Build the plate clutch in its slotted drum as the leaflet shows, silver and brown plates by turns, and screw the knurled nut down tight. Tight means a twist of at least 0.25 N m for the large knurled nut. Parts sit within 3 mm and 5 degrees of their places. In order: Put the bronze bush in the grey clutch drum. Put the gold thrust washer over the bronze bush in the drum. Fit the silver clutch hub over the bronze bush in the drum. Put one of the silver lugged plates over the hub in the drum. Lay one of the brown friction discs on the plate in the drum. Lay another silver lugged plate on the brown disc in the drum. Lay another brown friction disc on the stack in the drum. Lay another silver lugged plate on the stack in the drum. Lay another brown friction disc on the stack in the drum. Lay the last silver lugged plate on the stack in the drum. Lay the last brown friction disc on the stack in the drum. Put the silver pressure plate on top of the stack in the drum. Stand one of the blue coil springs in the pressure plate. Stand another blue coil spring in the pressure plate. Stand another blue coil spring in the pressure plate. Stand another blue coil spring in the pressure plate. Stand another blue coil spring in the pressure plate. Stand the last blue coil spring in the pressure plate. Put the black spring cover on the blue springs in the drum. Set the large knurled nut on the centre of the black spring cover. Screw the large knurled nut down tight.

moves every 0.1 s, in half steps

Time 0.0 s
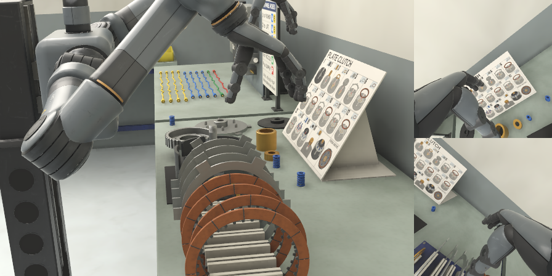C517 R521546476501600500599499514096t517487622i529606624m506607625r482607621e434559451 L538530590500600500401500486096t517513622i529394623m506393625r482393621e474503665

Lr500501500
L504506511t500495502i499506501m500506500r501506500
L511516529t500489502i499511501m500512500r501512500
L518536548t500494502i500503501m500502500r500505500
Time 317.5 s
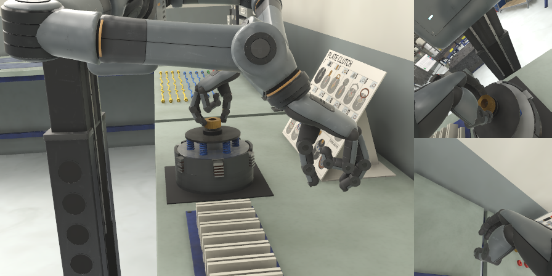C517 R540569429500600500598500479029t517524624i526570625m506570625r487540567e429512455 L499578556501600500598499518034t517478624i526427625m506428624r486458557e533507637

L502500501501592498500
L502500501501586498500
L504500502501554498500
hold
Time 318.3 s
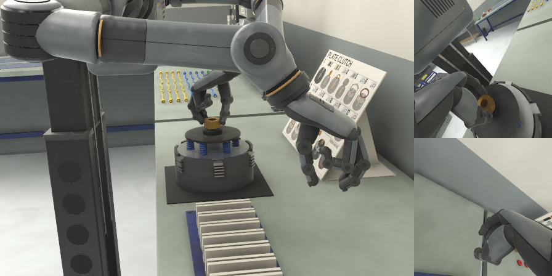C517 R540569429500600500598500479029t517524624i526570625m506570625r487540567e430512455 L498578556501600500588499452034t516478624i526427625m506428624r486458557e532506622

Lt504481495
hold
Lt502488498i499507499m500505499
Lt500498500i500501500m500501500
Lt500501500i500499500m500499500
Lt500501500i500498500m500498500
Lt500501500i500498500m500498500
Lt500502500i500498500m500498500
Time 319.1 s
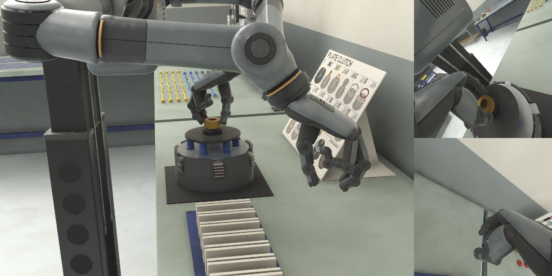C517 R540569429500600500598500479029t517524624i526570625m506570625r487540567e430512455 L499578556501600500588499452039t516480624i526425625m506425625r486458557e532506622

Lt500507500i501494500m500493500r500501503
Li500496500r500501505
Lm500497500r500501505
Lt501501500r500501505
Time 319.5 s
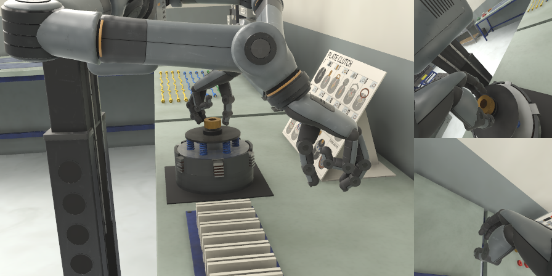C517 R540569429500600500598500479029t517524624i526570625m506570625r487540567e430512455 L499578556501600500588499452051t516487624i527420625m506419625r487459562e532506622

L495502502m500501500r500501505
L483510508500498500500
L475512506500494500500
L476506494500482500500
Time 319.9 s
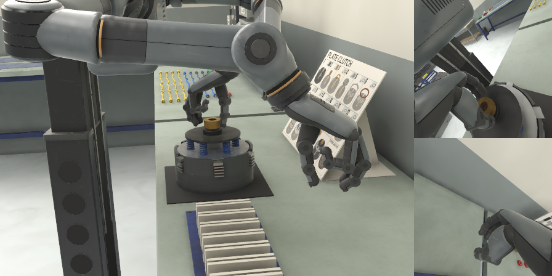C517 R540569429500600500598500479029t517524624i526570625m506570625r487540567e430512455 L496579557501600500589499454053t517490624i527420625m506420625r487460566e533506622

L477502483500470500500
L473502481500466500500t499494500
L470502484499464502500t499492500
L469500490499464502500t499490500
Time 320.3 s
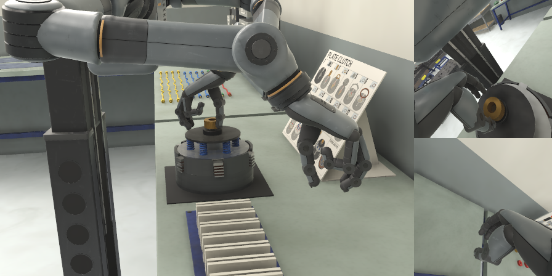C517 R540569429500600500598500479029t517524624i526570625m506570625r487540567e430512455 L492580554502600500596498473057t516494624i527420625m506420625r487460566e533508624

L472500498499466502500t501488500
L475500506499466502500t504487500
L479500512499464502500t507488500
L485500519500464500500t510490500
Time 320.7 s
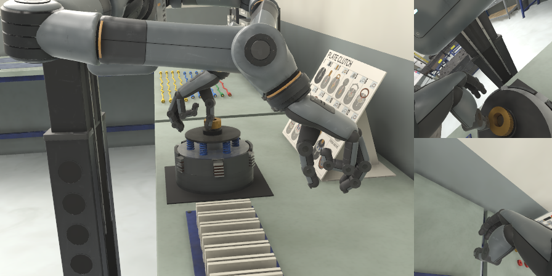C517 R540569428500600500598500479029t517524624i526570625m506570625r487540567e429512455 L487580552501600500600499498049t509486623i527420625m506420625r487460566e533508629

L495500522500462500500t510496500
L505502522499462502500t509502500
L514502517499464502500t507507501
L521504512500464500500t504511501
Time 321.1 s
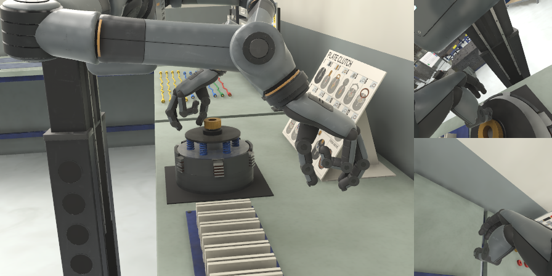C517 R540568429500600500598500479029t517524624i526570625m506570625r487540567e429512455 L485579555501600500597499524037t520473622i527420625m506420625r487460566e533507638

L525504507500464500500t501514502
L530502502499464502500t497516502
L532502497497470501500t495516501
L531502494498484499500t494514500
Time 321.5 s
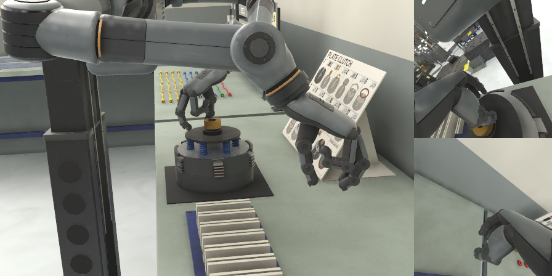C517 R540568429500600500598500479029t517524624i526570625m506570625r487540567e430512455 L490580557501600500586499551049t524485624i527420625m506420625r487460566e532505646

L528502491t494510500
R499502497 L523500484500500500500t493504500
L515500481t493499500
L511500481t495496499
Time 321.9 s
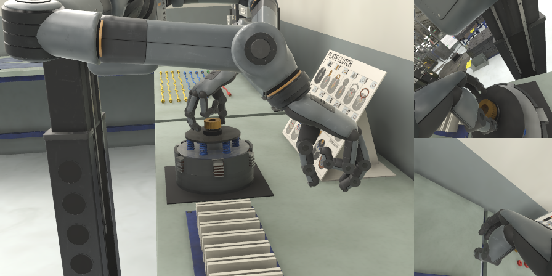C517 R540569429500600500598500479029t517524624i526570625m506570625r487540567e429513455 L495580554501600500585499552059t517496624i527420625m506420625r487460566e533506645

L506500481t496494499
L500500480t499493500
R502500501 L492500479t500493500
L488500479t502493500
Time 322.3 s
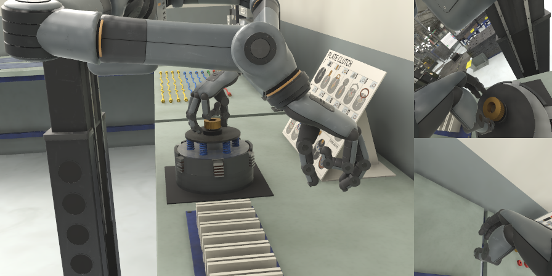C517 R540569429500600500598500479029t517524624i526570625m506570625r487540567e429512455 L496580550501600500585499552056t513492623i527420625m506420625r487460566e533506641

L481500483t503492500
L478498490t504492500
R497498501 L475498497t504492500
L472498505t506492501
